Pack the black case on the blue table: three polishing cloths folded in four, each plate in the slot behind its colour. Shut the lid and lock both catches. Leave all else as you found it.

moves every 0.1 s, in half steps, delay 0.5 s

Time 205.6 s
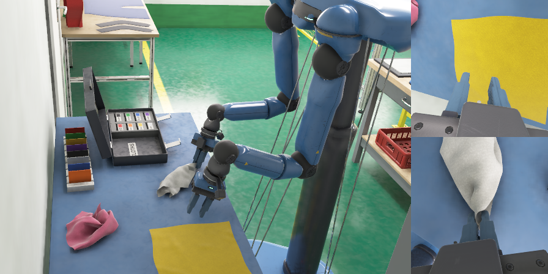C530 R512767658472591469416493555008e604707703 L511739551467594493594534503032e599710587

L472522567499518485500
L474522568501518486500
L476522568501516488500
L476520568501514488500
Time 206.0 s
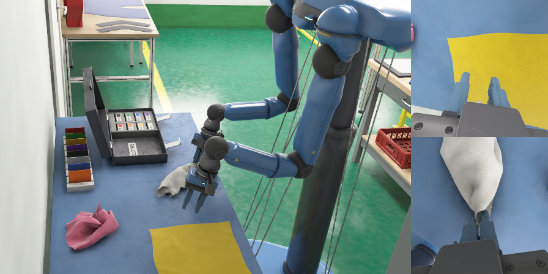C530 R512767658472591469416493555008e604707703 L506743562474596495596526494032e595710587

L480520571503514488500
L481522572502514490500
L481522572502514490500
L480520567502512490500
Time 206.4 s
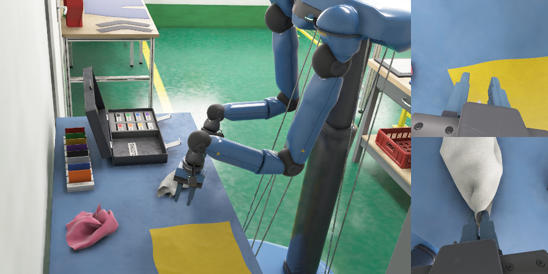C530 R512767658472591469416493555008e604707703 L500748577484599497597515481032e587709588

L483518556502510492500
L488514542501508494500
L495506521
L499500506502502500500
